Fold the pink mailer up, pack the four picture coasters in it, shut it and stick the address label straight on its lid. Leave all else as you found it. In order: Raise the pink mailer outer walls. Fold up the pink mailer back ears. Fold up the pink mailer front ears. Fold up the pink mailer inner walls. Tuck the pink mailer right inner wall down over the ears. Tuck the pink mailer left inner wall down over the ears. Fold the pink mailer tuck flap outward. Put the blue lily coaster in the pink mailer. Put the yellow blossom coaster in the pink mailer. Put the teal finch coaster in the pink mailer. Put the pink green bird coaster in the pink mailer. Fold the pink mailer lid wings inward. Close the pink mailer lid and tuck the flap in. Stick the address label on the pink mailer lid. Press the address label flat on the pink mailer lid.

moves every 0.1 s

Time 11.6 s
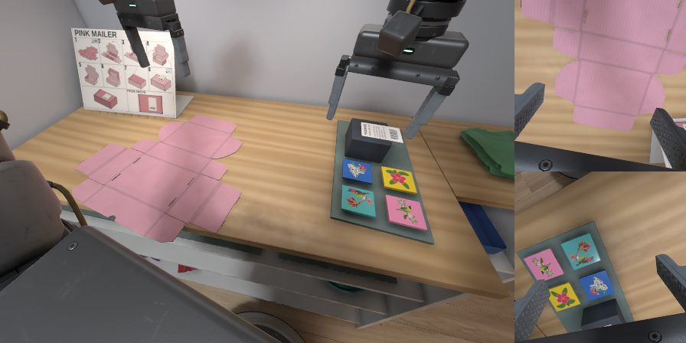C546 R547548323500600500410500544110e564468253 L449544372500600500410500544110e417479318 E526547

hold
R500498500 L500498500
R500494500e500494500 L500494500e500494500
R500489500e500488500 L500488500e500488500
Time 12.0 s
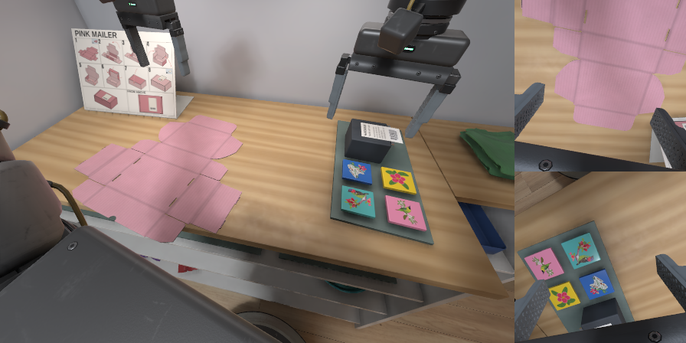C546 R547547323500600500410500544110e564469252 L449544372500600500410500544110e417479318 E526547

R500483499e500481500 L500482499e499482500
R500478499e500479500 L500478499e500479500
R500473499e499477499 L500473500e503476499
R500473500e499477499 L500473500e503476499
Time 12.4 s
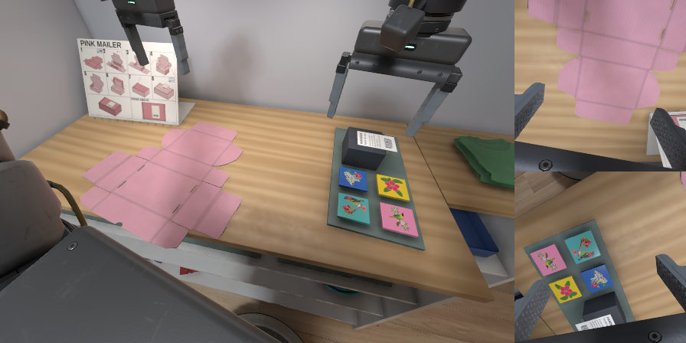C546 R547546323500600500410500544110e564469252 L449542372500600500410500544110e417479318 E526547

R500474500e499477499 L501475500e502476499
R500476500e500477500 L501477499e500477499
R500477500e500478500 L500477500e500477500
R500479500e500478500 L500478500e499478500
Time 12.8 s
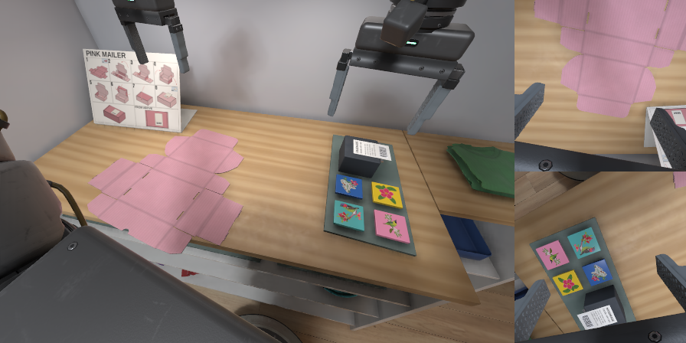C546 R547546323500600500410500544110e564469252 L449542372500600500410500544110e418479318 E526547

R500479500e500478500 L500479500e500478500
R500478500e500478500 L500478500e500478500
R501478500e501478500 L500478500e499478500
R500479500e501478500 L500478500e499478501
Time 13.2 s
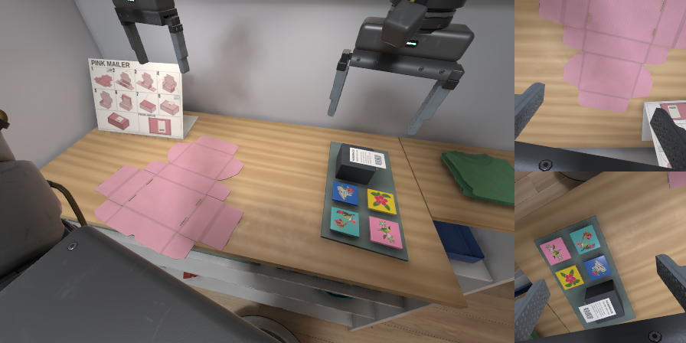C546 R547546323500600500410500544110e564469252 L449542372500600500410500544110e418479318 E526547

R500477500e500478500 L500477499e500478500
R500477500e499478500 L500477500e500478500
R500478499e500478500 L500479500e500478500
R500480499e500478500 L500479500e499479500
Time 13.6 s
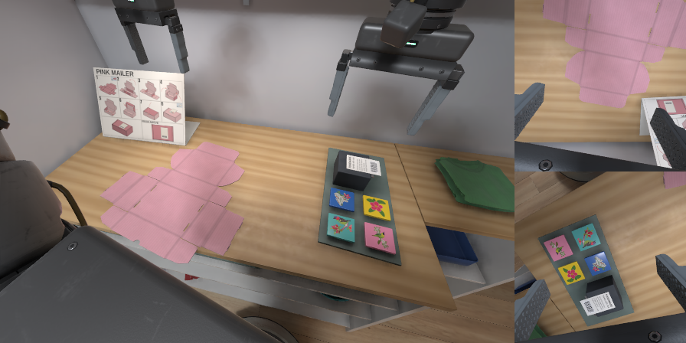C546 R547546323500600500410500544110e564469252 L449542372500600500410500544110e418479318 E526547

R500478500e500478500 L500478499e500478500
R500478500e500478500 L500478500e500478500
R500479500e501478501 L500480500e499479501
R500483500e502479502 L501483500e496480502
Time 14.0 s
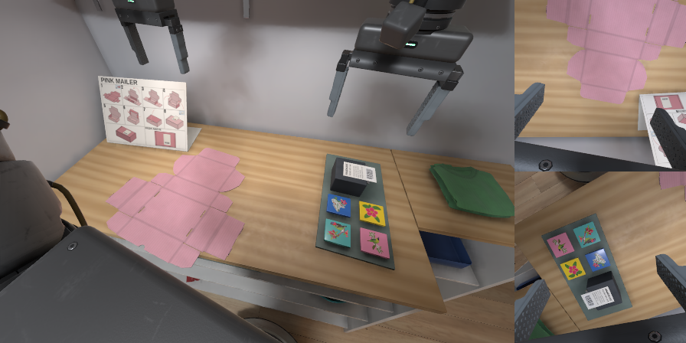C546 R547546323500600500410500544110e564469252 L449543372500600500410500544110e418479318 E526547

R500489500e501484502 L501489499e496486502
L500495500
hold
hold
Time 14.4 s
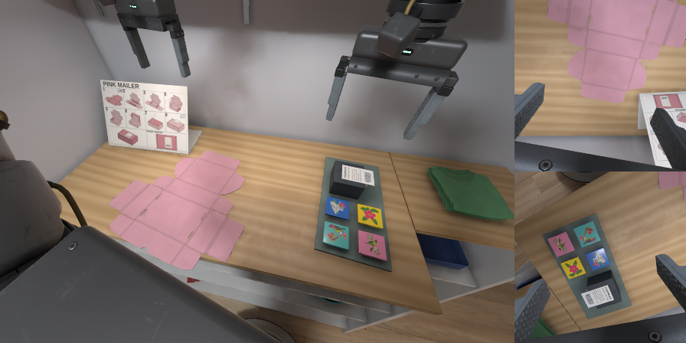C546 R547548323500600500410500544110e564468253 L449544372500600500410500544110e416479318 E526547

hold
R501499499
hold
B500500502
L500499500 B500500511
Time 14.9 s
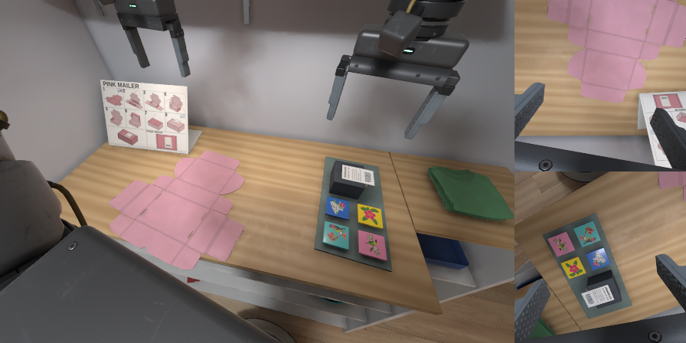C546 R547548323500600500410500544110e564468253 L449544372500600500410500544110e416479318 E526547

B500500525
R498500500 B500500539
L497500499 B500500550
L496500499 B500500560
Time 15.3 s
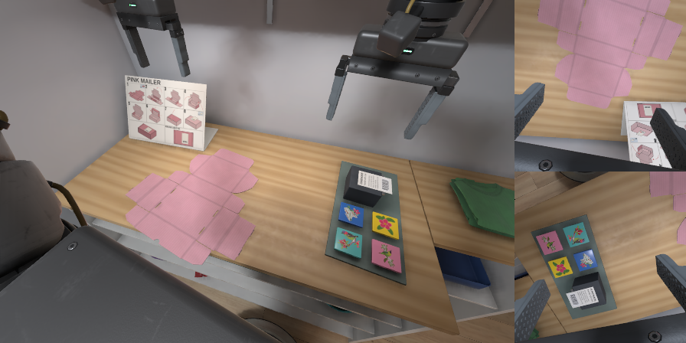C546 R547548323500600500410500544110e564468253 L449544372500600500410500544110e416479318 E526547

R498499500 B500500568
B500500573
L500499499 B500500576
B500500577
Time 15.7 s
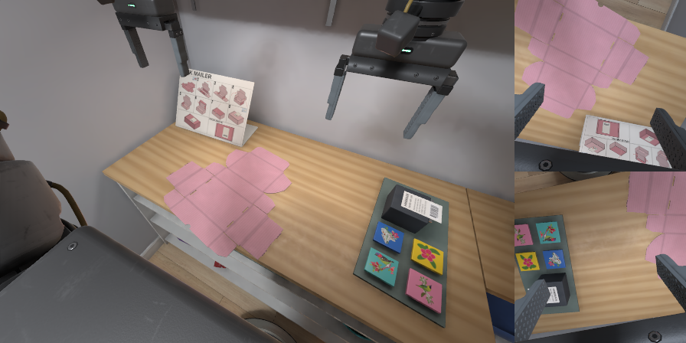C546 R546548323500600500410500544110e564468253 L449544372500600500410500544110e416479318 E526547

B500500575
B500500571
B500500563
B500500554
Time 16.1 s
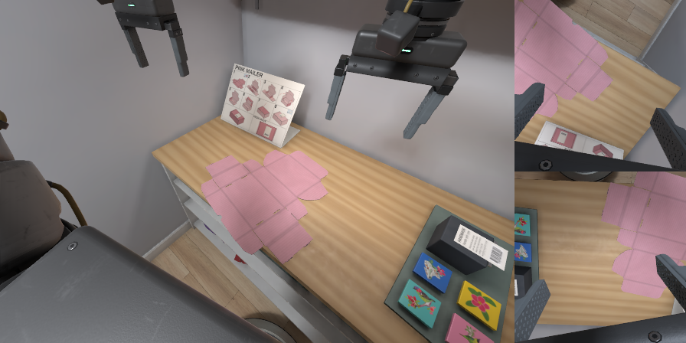C546 R547548323500600500410500544110e564468253 L449544372500600500410500544110e416479318 E526547

B500500543
L502499500 B500500529
R502500500 L503500500 B500500515
R503500499 L504500500
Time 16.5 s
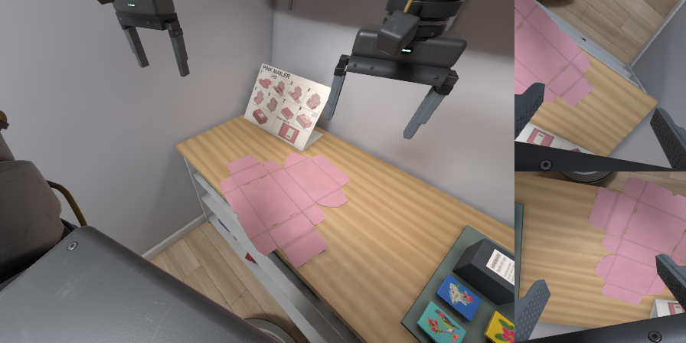C546 R547548323500600500410500544110e565468253 L449544372500600500410500544110e417479318 E526547

hold
hold
hold
hold
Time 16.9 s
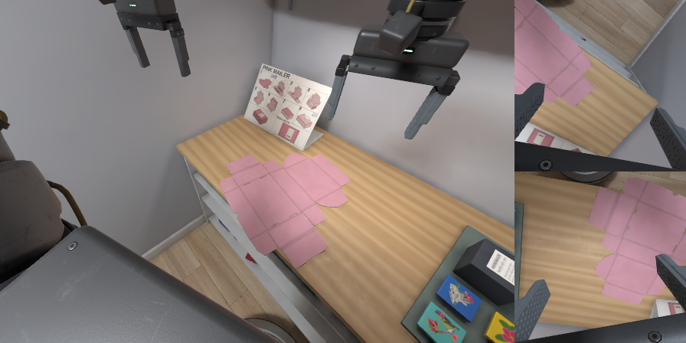C546 R547548323500600500410500544110e564468253 L449544372500600500410500544110e416479318 E526547

hold
hold
R501500500
hold
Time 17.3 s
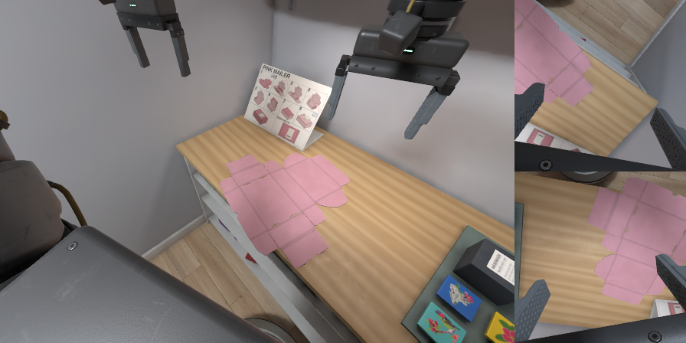C546 R547548323500600500410500544110e564468253 L449544372500600500410500544110e417479318 E526547

hold
E498500
E481503
E452508
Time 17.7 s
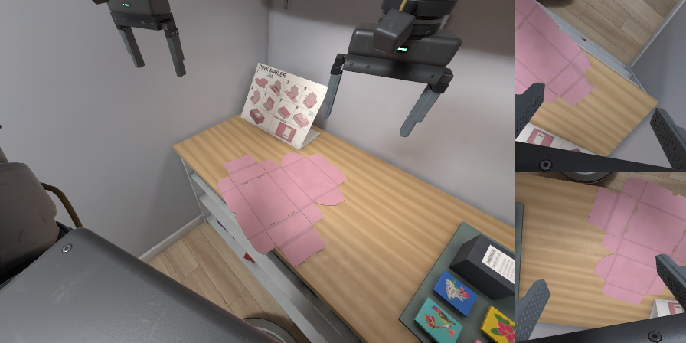C546 R543548325500600500409500541110e564468255 L444544370500600500409500541110e414479315 E524547

E419514
E395518
E389519
E403517
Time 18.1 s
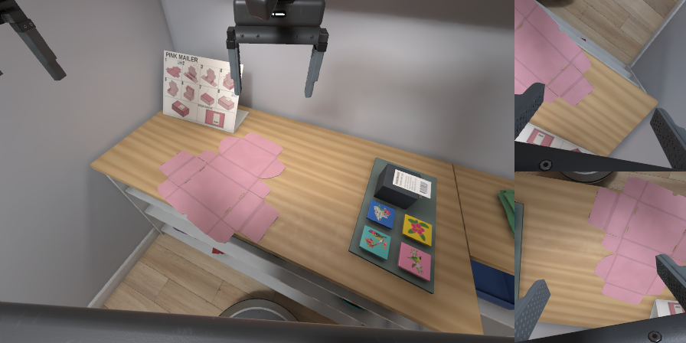C550 R502546335500600500400500500110e549467279 L393543336500600500400500500110e387477273 E500551

E434511
hold
hold
hold
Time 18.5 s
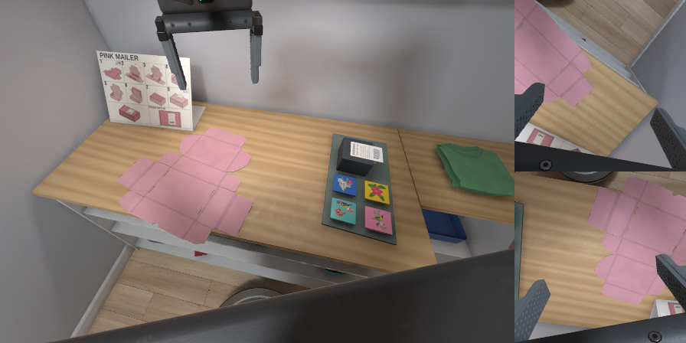C552 R485546334500600500401500483110e540466287 L377542317500600500401500483110e382477254 E490553

hold
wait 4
L498499498501501499500
L494499495502501498500
L490499492503502497500
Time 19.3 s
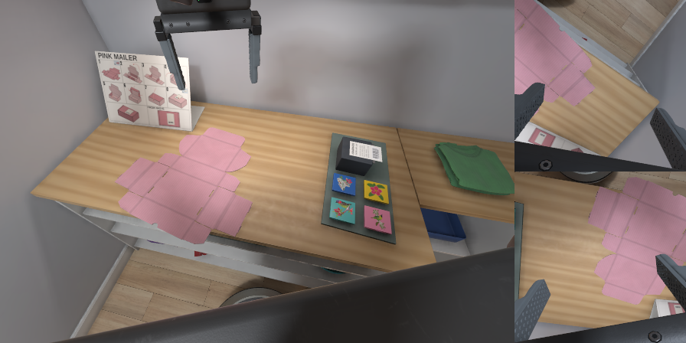C552 R485546334500600500401500483110e540466287 L376542315501600501401501484110e381477252 E490553

L486499490504503496500
L483499487505504494500e486505477
L481500485506505493500e484507472
L481502483508506492500e480511469
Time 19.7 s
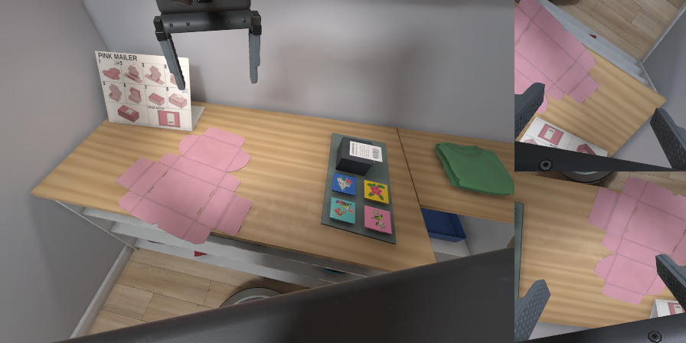C552 R485546334500600500401500483110e540466287 L369542311509599508401510489110e375480243 E490553

L480504481509507491500e477516465
L479508480511509490500e475520463
L480511480512510489500e474526462
L484516481514512488500e473532462
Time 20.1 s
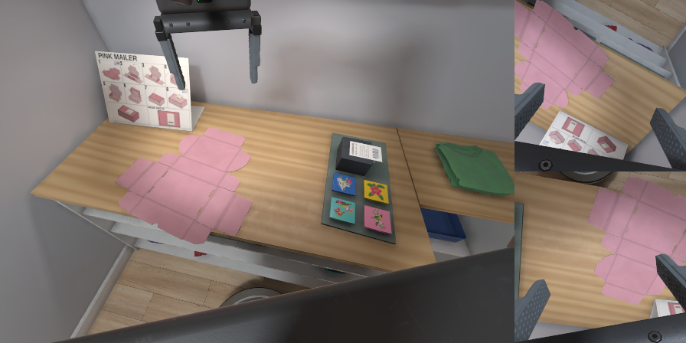C552 R485546334500600500401500483110e540467287 L361545303525595520403525504110e365488228 E490553

L487519484516514487500e473538463
L492523488518516487500e472545466
L498526492521518487500e472552470
L505529497523520487500e474557476
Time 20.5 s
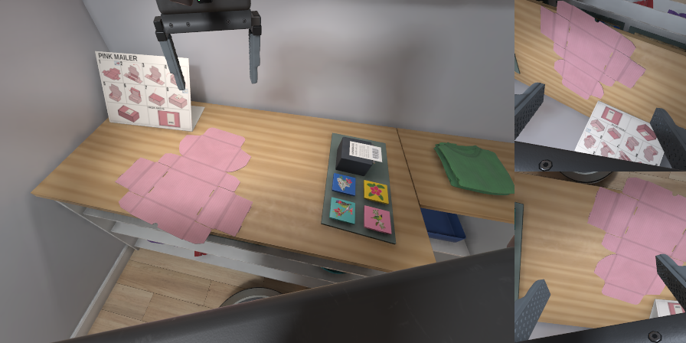C552 R485546334500600500401500483110e540467287 L357554298547581535413537533110e353506214 E490553

L513530504525521487500e476563485
L521530511527523487500e478566493
L528529518530524488500e482566504
L534528524531524490500e485567516
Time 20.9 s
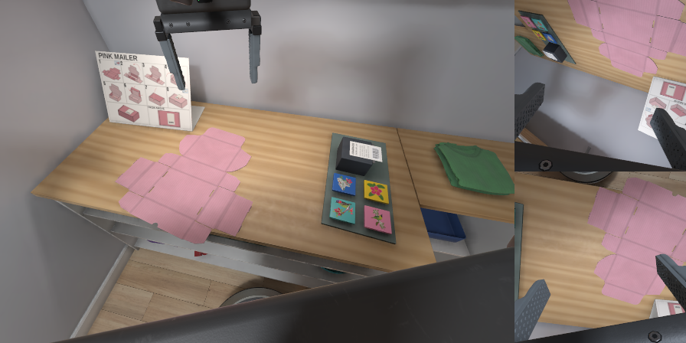C552 R485546334500600500401500483110e541466288 L365566301573555542436531571110e345532211 E490553

L539530530532523492500e489566527
L543534536531522494500e493562539
L544538540529520497500e499554548
L545541543527518501500e503543554
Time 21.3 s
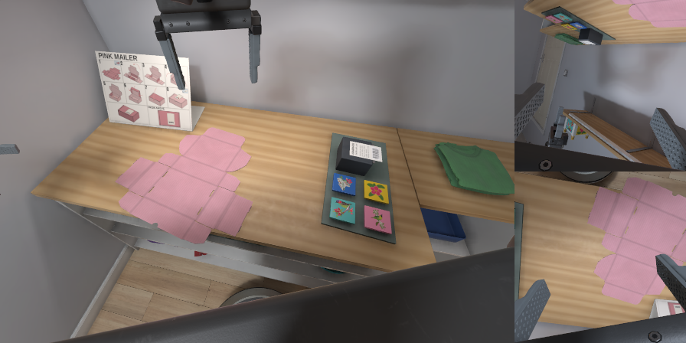C552 R485546334500600500401500483110e541466287 L382579315589530534465499594110e342557226 E490553

L547547542525517505500e508534556
L549547540523517509500e512526560
L551545536522518512500e516517560
L552542532522519514500e518508560
